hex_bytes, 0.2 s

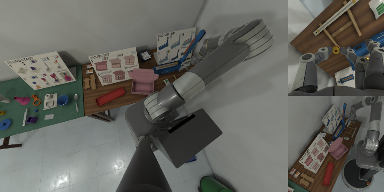R 453 775 573, -1 100 0, -92 -1 39, 20, tips 0 -23 175, 30 94 176, 0 20 177, -30 95 176. Camera 911, 0 93 36, 100 0 0

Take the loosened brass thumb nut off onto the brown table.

76557B8828087FDB62F6E800800800800800800800800800800800800
